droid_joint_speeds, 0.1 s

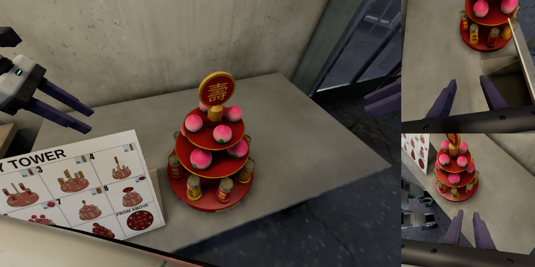R joints 95 65 -61 106 -66 96 -22, 426 -238 357, 16 43 -89, 94 -33 0, 24. L joints 102 96 -91 112 -68 81 -43, 386 382 229, 23 -40 -89, -87 -50 0, 57. Torso joints 378. Base. Head 12 50. Camera 145 16 542, 63 13 -77, 21 -98 0

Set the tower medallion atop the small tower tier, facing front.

[-0.24, 0.79, 0.07, 0.48, 0.05, -0.21, 0.05, 0.81, 0.00, 0.00, 0.00, 0.00, 0.00, 0.00, 0.00, 0.55, 0.000, 0.000, 0.000, 0.00, 0.00, 0.00]
